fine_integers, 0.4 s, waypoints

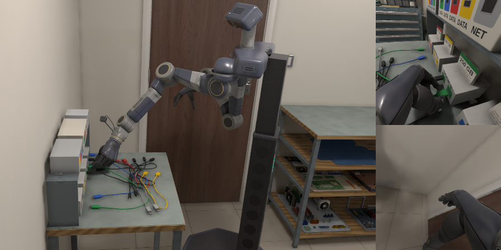R 389 -280 133, 0 0 -100, 100 0 0, 96, tips 15 -12 123, 21 106 124, 4 106 125, -13 107 122, -28 104 102. L 564 447 42, 56 31 -77, 49 -87 0, 3, tips 15 -34 124, 15 -60 125, 7 -45 63, -10 -43 56, -22 -42 51. Base. Camera -224 1760 834, 26 -90 -36, -95 -30 8
38920,-28021,13341,-22205,-22210,-55,9600,1494,-1203,12306,2111,10566,12423,395,10634,12532,-1254,10670,12162,-2815,10437,10222,56376,44730,4194,-27143,-7077,-9800,331,1511,-3396,12382,1545,-5968,12545,688,-4485,6290,-988,-4263,5566,-2181,-4209,5078,0,0,0

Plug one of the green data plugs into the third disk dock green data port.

38990,-27980,13330,-22204,-22210,-33,9600,1492,-1200,12307,2112,10562,12425,393,10631,12533,-1256,10666,12164,-2816,10434,10224,56995,44819,3966,-27174,-7014,-9875,0,2110,-6096,11281,2146,-3068,11145,684,-4490,6287,-1011,-4238,5592,-2132,-4185,5098,21,-1,-5
